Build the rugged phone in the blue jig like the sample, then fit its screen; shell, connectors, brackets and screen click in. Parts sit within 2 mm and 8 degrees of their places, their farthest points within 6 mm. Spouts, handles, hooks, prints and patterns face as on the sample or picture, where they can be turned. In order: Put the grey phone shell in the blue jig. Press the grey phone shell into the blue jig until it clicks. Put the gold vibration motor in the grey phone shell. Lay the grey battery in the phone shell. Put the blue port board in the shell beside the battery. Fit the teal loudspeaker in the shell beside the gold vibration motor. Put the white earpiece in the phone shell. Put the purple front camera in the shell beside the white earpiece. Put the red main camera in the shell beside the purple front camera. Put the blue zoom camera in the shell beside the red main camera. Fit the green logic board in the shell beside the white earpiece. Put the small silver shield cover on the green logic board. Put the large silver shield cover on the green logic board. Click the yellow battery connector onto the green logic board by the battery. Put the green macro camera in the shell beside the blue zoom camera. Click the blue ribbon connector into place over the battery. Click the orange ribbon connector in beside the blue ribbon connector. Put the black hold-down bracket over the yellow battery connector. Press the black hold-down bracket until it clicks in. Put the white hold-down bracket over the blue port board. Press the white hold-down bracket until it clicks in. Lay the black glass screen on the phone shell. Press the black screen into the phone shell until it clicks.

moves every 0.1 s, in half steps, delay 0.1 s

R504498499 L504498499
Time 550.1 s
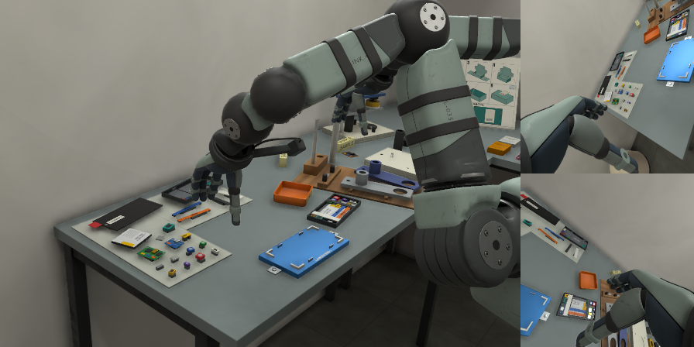C522 R552587538501600500450500586081t513490603i518589604m503590605r489590602e629531496 L488597446500600501551500414081t513510603i518411604m503410605r489410602e552523438

B502503495
B506511484
B511523469
B517533454
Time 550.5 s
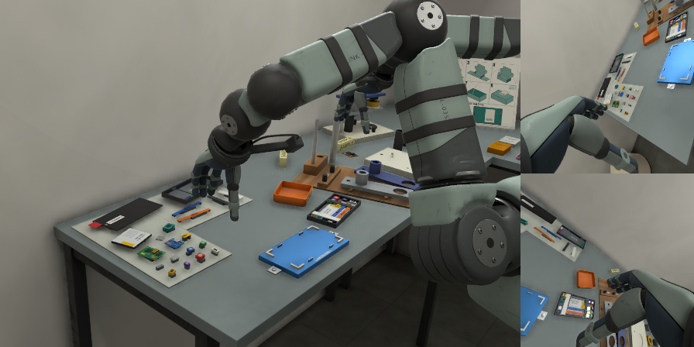C522 R554587540500600500453500588081t513490603i518589604m503590605r489590602e628531496 L487596451500600501548501412081t513510603i518411604m503410605r489410602e551523440

B522540443
B525545435
B526547432
B526546433
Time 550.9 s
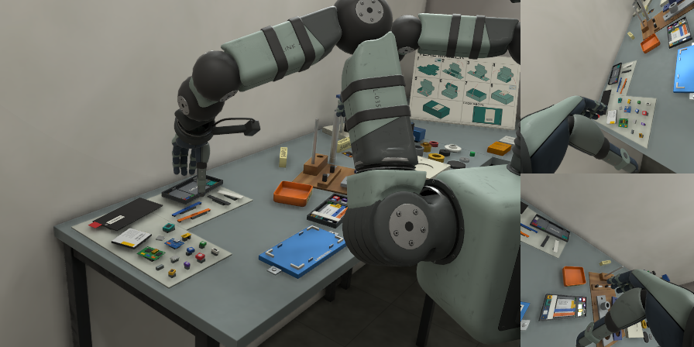C522 R555587551501600500470501595081t513490603i518589604m503590605r489590602e622532494 L472597476501600500531500405081t513510603i518411604m503410605r489410602e536523452

B525543437
B521537446
B516529458
B510520472
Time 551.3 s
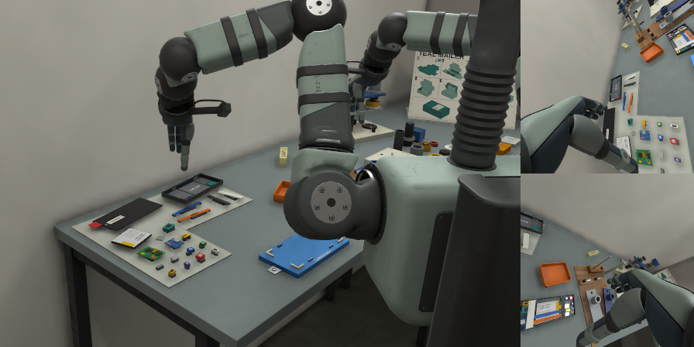C522 R559587562501600499487501599081t513490603i518589604m503590605r489590602e616531494 L465597503501600500514500401081t513510603i518411604m503410605r489410602e523523469

B504509487
hold
hold
hold
